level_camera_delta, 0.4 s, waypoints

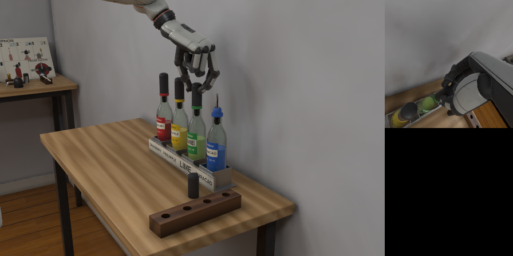R 12 237 1154, 3 100 3, 95 -1 -32, 19, tips 21 45 176, 34 85 178, 8 85 177, -14 61 79, -31 60 72. Base. Camera 507, 0 30 95, 100 1 0

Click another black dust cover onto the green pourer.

R500500500500500500502t500499500i500501500m500501500r500500500l501500500 B500500500
